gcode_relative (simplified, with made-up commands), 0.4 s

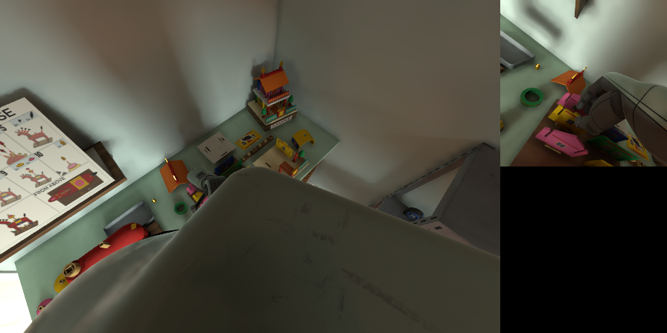R 395 -275 118, 10 -5 -99, 92 -39 11, 14, tips 20 40 149, 30 73 150, 8 73 150, -13 48 80. Base. Head -66 61. Camera 57 -60 909, 20 -44 -87, -91 -41 0

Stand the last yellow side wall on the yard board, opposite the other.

G91 G1 X-0.2 Y-0.3 Z-23.7 A0.2 B-0.2 C0.4 S1.2
M100 (thumb) 0.1 7.0 0.0
M100 (index) 0.0 -7.2 0.1
M100 (middle) 0.0 -7.7 0.1
